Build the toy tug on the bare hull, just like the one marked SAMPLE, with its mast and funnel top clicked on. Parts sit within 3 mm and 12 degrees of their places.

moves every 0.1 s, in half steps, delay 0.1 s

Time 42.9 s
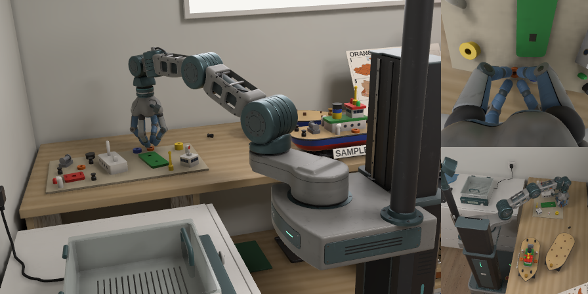C519 R432628653500600500404500528020t500481657i519500657m500519657r482500657e483560602

R500504500t500504498i493500497m500493497r508500497
R500500500t500501500i499500500m500499500r501500500
Rt500503499i496500498m500496499r503500498
Rt500504498i494500497m500494497r506500497
Rt500498501i504500502m500503502r495500502
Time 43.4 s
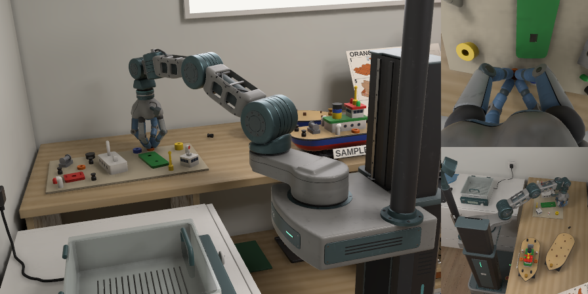C519 R432629653500600500404500528012t500484656i514500655m500515655r487500655e483560602

hold
hold
Rt500503501i499500502m500498501r502500501
hold
Rt500504500i497500501m500496500
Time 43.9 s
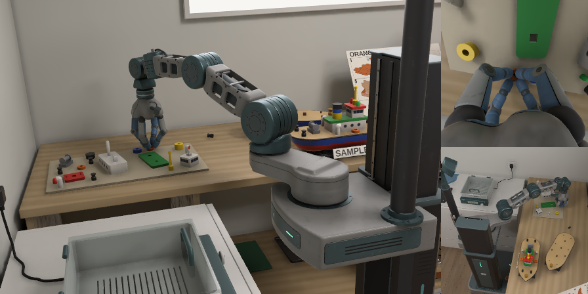C519 R432629653500600500404500528012t500485657i514500657m500515657r485500657e483559602

Rt500505500i496500501m500496500r505500500
Rt500505500i496500500m500496500r504500500
Rt500501500i495500500m500496500r504500500
Rt500499500i495500500m500495500r505500500
Ri494500500m500494500r506500500
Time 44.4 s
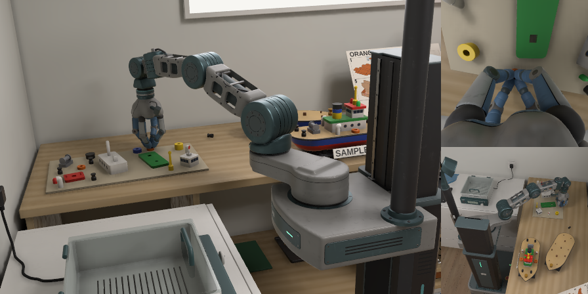C519 R432629653500600500404500528006t500487658i511500658m500512658r488500658e483559602

Rm500494499r506500499
Rt500505498i494500497m500494497r506500497
Rt500508497i491500494m500490494r510500494
hold
Rt500506497r509500494
Rm500491495
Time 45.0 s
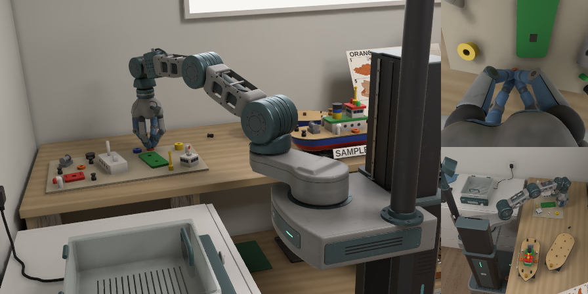C519 R432629653500600500404500528004t500488658i510500658m500511658r490500658e483559602

Rt500503498i494500497m500494497r506500497
R504496500r506500497
R510482503
R527466508500504500500i494500497m500494497r506500497e524478506
R555460517500510500500e543458510
R583458528500514500500t500504500i497500499m500495499r504500499
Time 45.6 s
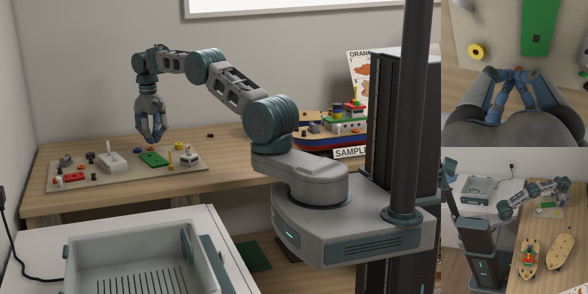C519 R438623655500600500405500531005t500488657i510500658m500512658r490500658e488554602

R599458532500518500500
R608460532498520499500t500505500
R613462535498520499500t500503498i495500497m500495497r505500497
R614466538498522499500t500505497i492500496m500492496r508500496
R615470536498522499500t500505497r509500496
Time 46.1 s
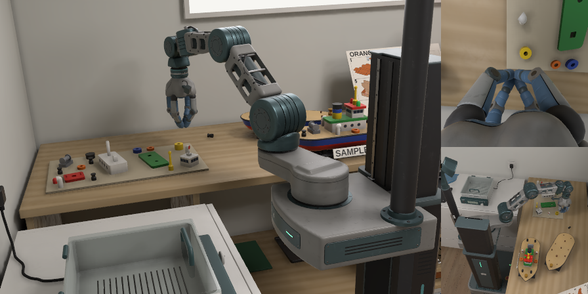C519 R467613664500600500412500548004t500488658i510500659m500511659r489500659e506540604

R615474536500522500500m500492496r508500496
R617476537500524500500
R617478537498524499500
R617480537498524499500
R616480539501524498500
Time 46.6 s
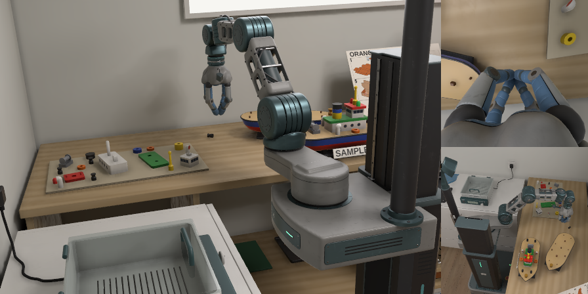C519 R495607673499600500423500564004t500489658i510500658m500511659r490500659e520536606

R617482537501524498500
R617486537500524500500m500493496r507500496
R617490537500524500500i493500496e562510528
R617492537500524500500
R617496537500526500500
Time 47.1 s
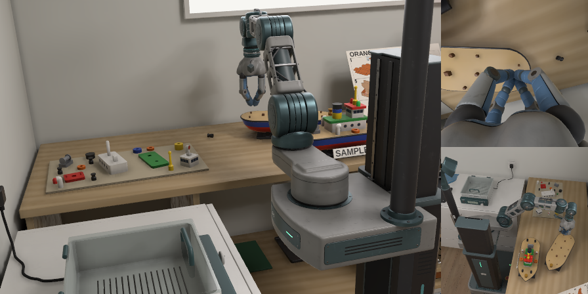C519 R530603684499600500441500581004t500489658i510500658m500511659r490500658e539537613

R617502537500526500500t500504497
R616508539500526500500
R608514537501524498500i494500497
R591520530500518500500t500504498
R564524521500512500500r506500497
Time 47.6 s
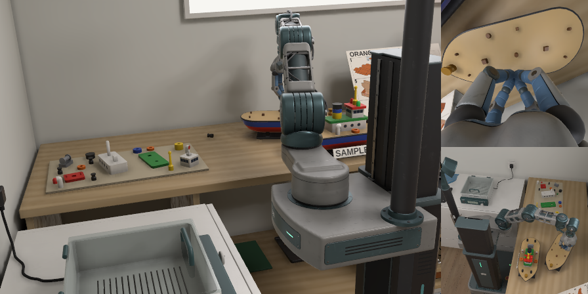C519 R557605693500600500460500591004t500488658i510500658m500511658r490500658e551545621

R541526513500508500500m500494496
R518518508
R505508503
Rm500494497
Ri495500497
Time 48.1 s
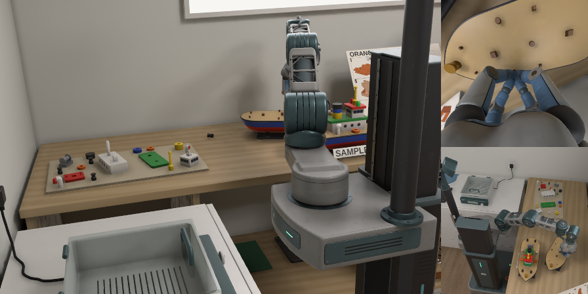C519 R565609696500600500464500593005t500488658i510500658m500512658r490500658e557551624

Rt500504498
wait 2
R482492495500498500500t500502498i496500497m500495497r504500497
R461486488500494500500t500498499i503500498m500501498r498500498
R434484479500490500500t500492500i509500500m500508500r491500499
R417486472500488500500t500491500i511500500m500510500r490500500
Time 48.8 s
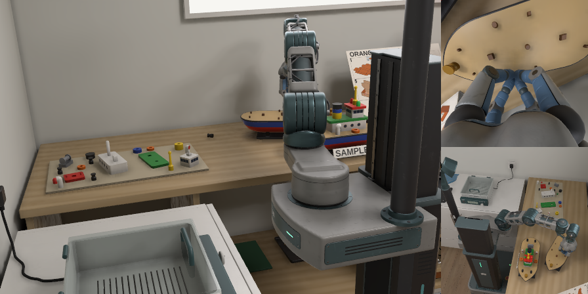C519 R559608694500600500461500592007t500487657i512500657m500513657r488500657e552547622

R397488468500486500500t500494501i508500501m500508501
R383492463500482500500m500503500r496500500
R378496460500480500500i501500500r499500500
R378498460500480500500t500501500i499500500
R378500460500480500500m500499500r501500500e446480470
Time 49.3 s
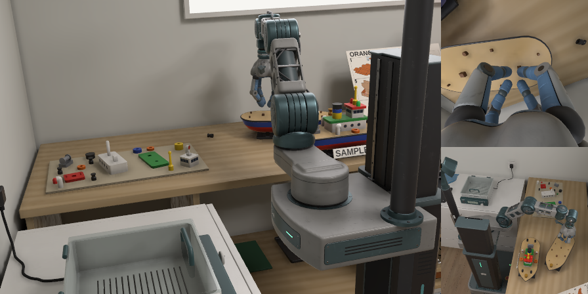C519 R530606685500600500447500585022t500479658i521500657m500521658r480500657e535537612

R378502460500480500500
R380504461500480500500t500501500m500499500
R378506460500478500500m500499500
R379508463500478500500i499500500
R379508463499480502500t500501500m500499500r501500500
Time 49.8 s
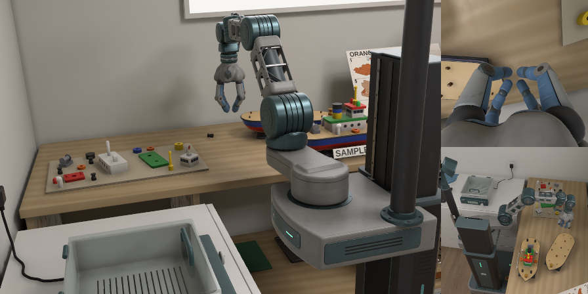C519 R500606675500600501433500575020t500481658i520500657m500520658r481500657e523536607

R379510463501480503500
R380512461502480501500
R380512461500480500500
R380516461500480500500
R380518461502480501500
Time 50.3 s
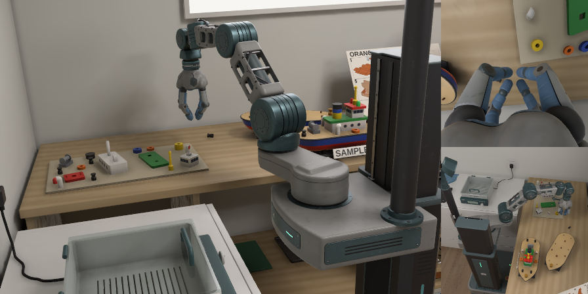C519 R468609665500600501421500561018t500482658i519500657m500519658r481500657e506540603

R383518463502482501500
R395520467500484500500
R411524471500486500500
R432520478501490503500
R453516486501492503500
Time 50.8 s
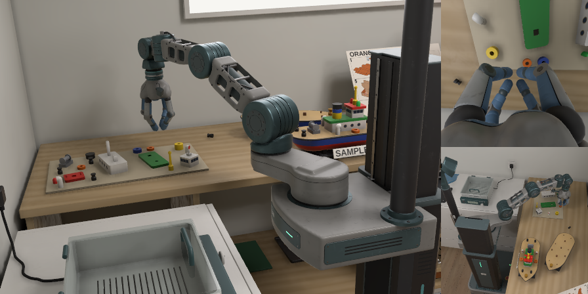C519 R439615656500600500412500547018t500482658i519500657m500519658r481500657e487554602

R478508495
R494504499
hold
hold
hold
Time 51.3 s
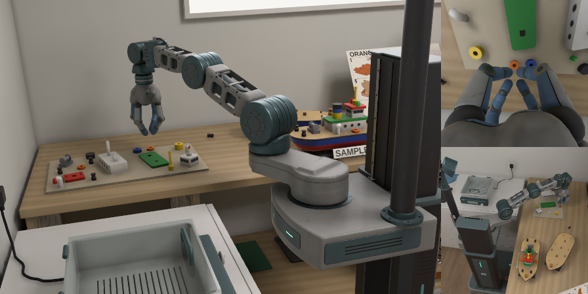C519 R432617653499600501410499544018t500482658i519500657m500519658r481500657e483559602

hold
hold
hold
R500514500
R498530499499500497500
R499544497
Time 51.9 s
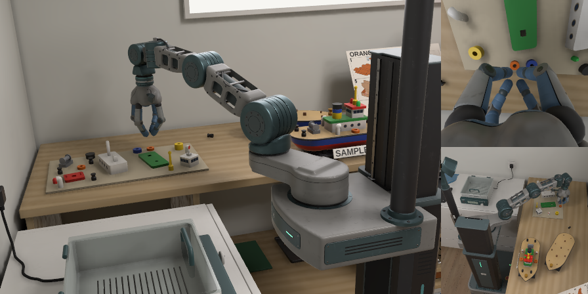C519 R432619654499600501410499544018t500482658i519500657m500519658r481500657e483559602

R499548497
R501540498
R500528500
R498516499
hold
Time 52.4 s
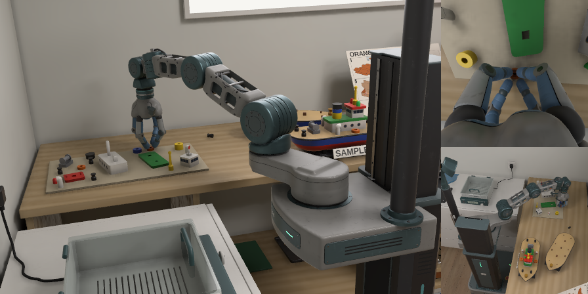C519 R432629653500600500410500544018t500482658i519500657m500519658r481500657e483560601

hold
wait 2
Rt500505500i495500500m500495500r505500500
hold
Rt500506500i495500500m500495500r505500500
Rt500506500i495500500m500495500r505500500
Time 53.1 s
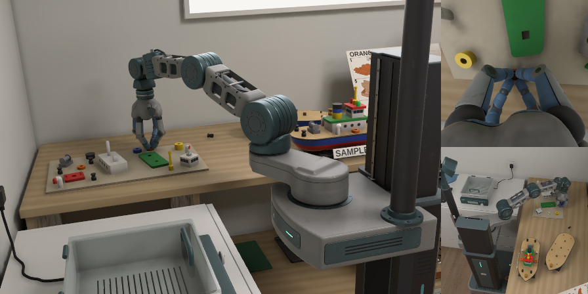C519 R432629653500600501410500544009t500486658i515500657m500515658r486500657e483560601

Rt500506500i495500500m500495500r505500500
Rt500501500i499500500m500495500r505500500
Rt500500499i500500499m500499499r506500499
Rt500505498i495500498m500496498r504500498
Rt500508497i490500496m500491496r508500496
Rt500511495i486500493m500487493r512500493
Rm500486493
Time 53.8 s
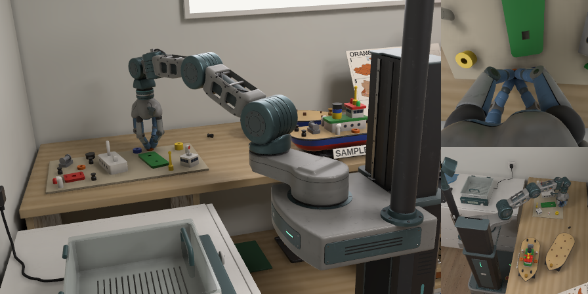C519 R432629653500600500410500544005t500488659i514500659m500513659r489500658e483559601

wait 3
R499500502
hold
R500498500
R500494500
R500490500
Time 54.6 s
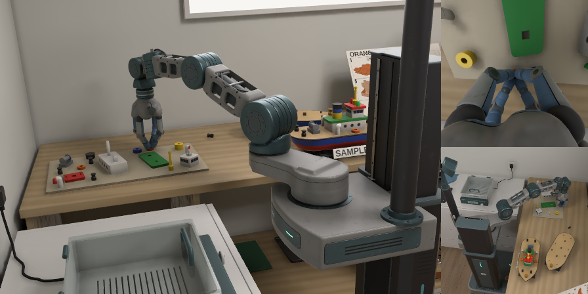C519 R432629653500600500410500544005t500488659i514500659m500513659r489500658e483560601

R500488500
R500486500
R500488500
hold
hold
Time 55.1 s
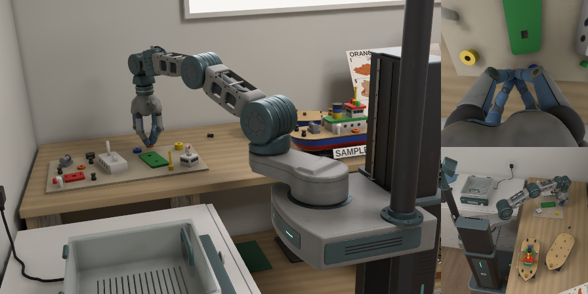C519 R432626653500600501410500544005t500488659i514500659m500513659r489500658e482559601

hold
R506486501498502499500
R518470505
R543462513500506500500e537460507
R571462521500512500500
R594462529500516500500
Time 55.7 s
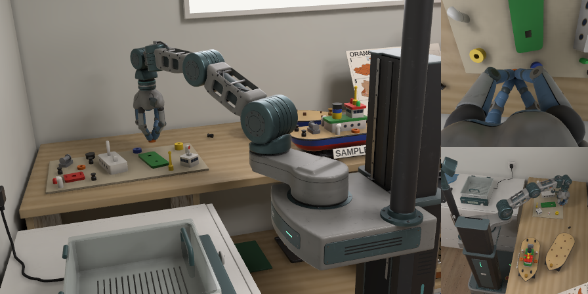C519 R436621654500600500411500546005t500488659i513500659m500513659r489500658e486556602

R603464532500520500500
R611468534500522500500
R617472537498522499500
R615476536498522499500
R612480537500522500500
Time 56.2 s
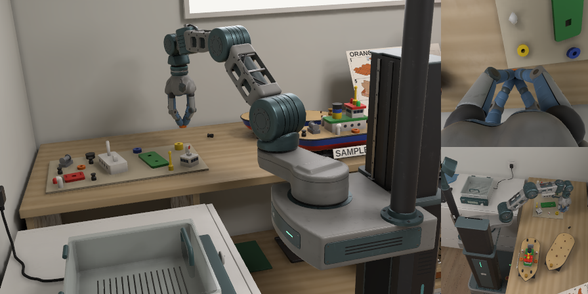C519 R464612663500600500421500562005t500488659i513500659m500513659r489500658e504541603

R615482536500524500500
R617482537498524499500
R617484537498524499500
R617486537500524500500
R617488537500524500500
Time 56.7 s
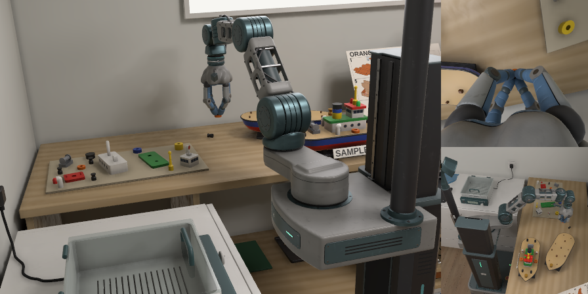C519 R498607674500600500438500579005t500488659i513500659m500513659r489500658e524535607

R617490537501524498500
R617494537499524497500
R615494536498524499500
R617496537500524500500
R617500537500524500500
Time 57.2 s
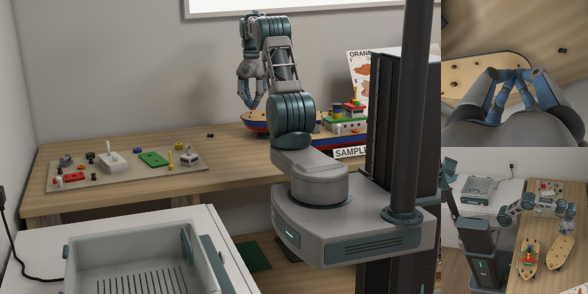C519 R527604683500600499455501589005t500488659i513500659m500513659r489500658e536537612

R615504536501524498500
R612506537501524498500e566534534
R597510531502520501500e562536532
R582514525502516501500e549536527
R552518517500510500500e531530517
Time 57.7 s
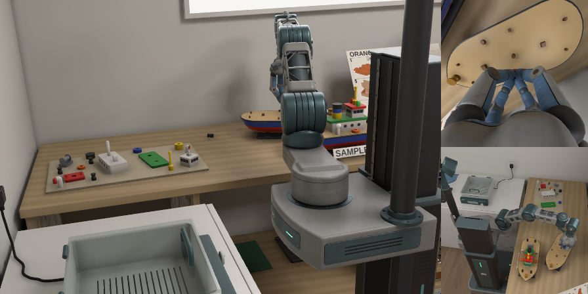C519 R557605693500600500476500597005t500488659i513500659m500513659r489500658e552546621

R530518512500506500500
R515512506
hold
hold
hold
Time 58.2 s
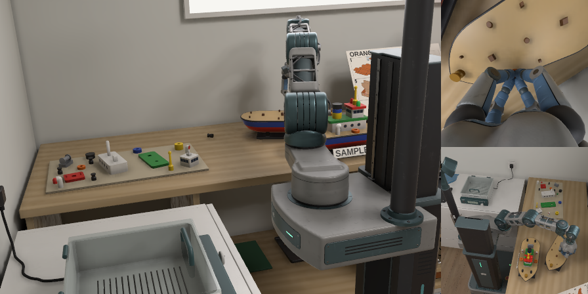C519 R565609696500600500481500598005t500488659i513500659m500513659r489500658e557550624

hold
R500500500
R500502500
R501506498
R501508498
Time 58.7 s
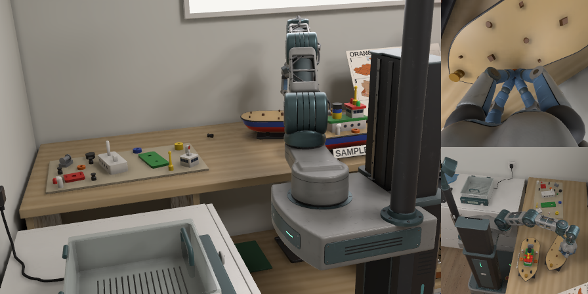C519 R565609696500600500481500598005t500488659i513500659m500513659r489500658e557550624

R498510499
R500510500
R499510502
R499508502t500510495i488500494m500488494r510500494
Ri487500493m500487493r512500493
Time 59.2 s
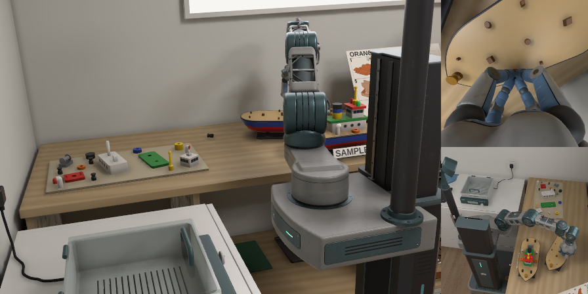C519 R565612695500600500481500598005t500488659i513500659m500513659r489500658e557550624

Rt500511495i486500493m500486493
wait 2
Rt500509495i488500493m500488493r510500494
Rt500503497i494500496m500495496r504500497
Rt500496498i501500498m500502498r497500499
Rt500494499i504500499m500505499r494500500
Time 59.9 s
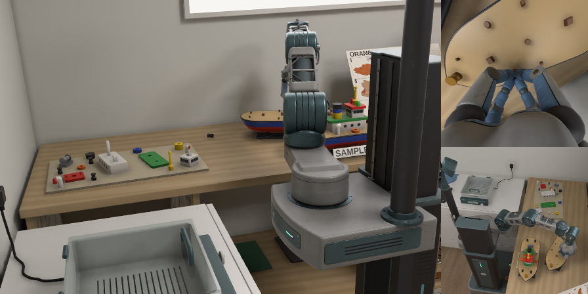C519 R565612695500600500481500598006t500488658i513500658m500513658r488500658e557550624

Ri505500500
Rr496500500
Ri502500500
hold
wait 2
R497482498t500489500i510500500m500511500r489500500
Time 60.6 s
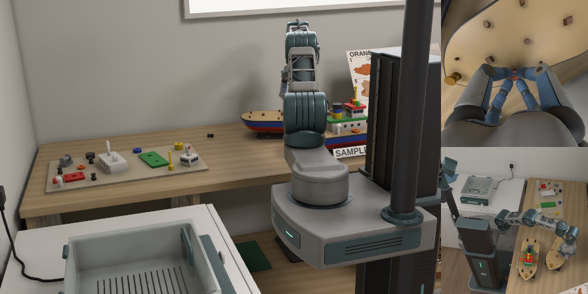C519 R565612696500600500481500598016t500482658i518500657m500518657r483500657e557550624

R488464498
R453462494500498500500i509500500m500509500
R415472492
R384484491500500500500e441482488
R372494488500504500500e436484488
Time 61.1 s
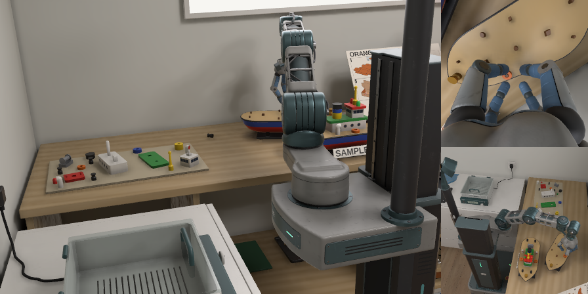C519 R552605695500600500480500598038t500472658i528500657m500528657r472500657e548547622

R371506486500506500500e432494490
R368512486500504500500e430504494
R367518488500504500500e429512495
R370522487
R372530488
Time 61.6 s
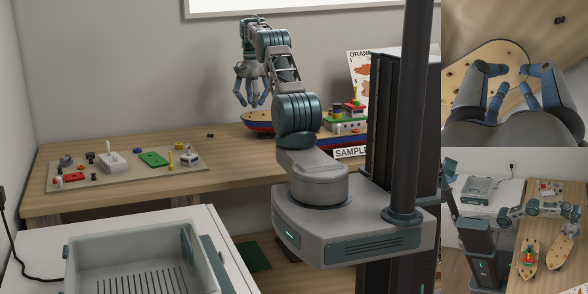C519 R520607691500600500484500599038t500472658i528500657m500528658r472500657e533547621

R376538489
R390544492500498500500
R408544493500496500500
R434540495500494500500
R458532497
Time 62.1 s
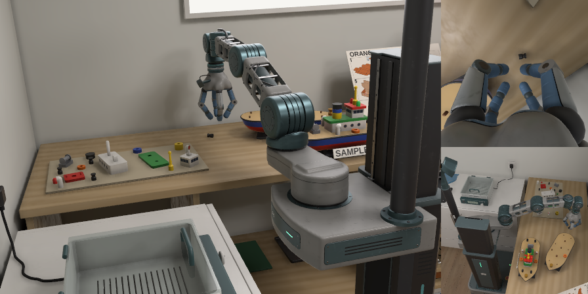C519 R490617688501600500483501599038t500472658i528500657m500528658r472500657e515558622

R482518499502498501500
R493506501
hold
hold
hold
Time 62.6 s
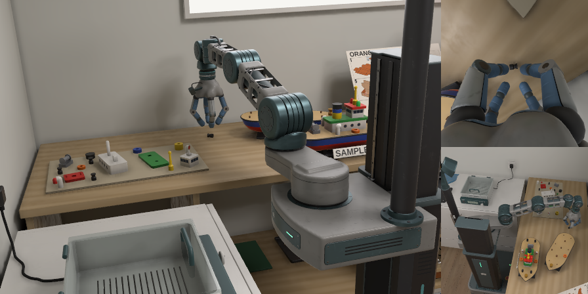C519 R484622688500600500481500598038t500472658i528500657m500528658r472500657e512561622

hold
hold
Rt500506500i494500501m500494500
Ri488500496
Ri486500494
Ri486500494
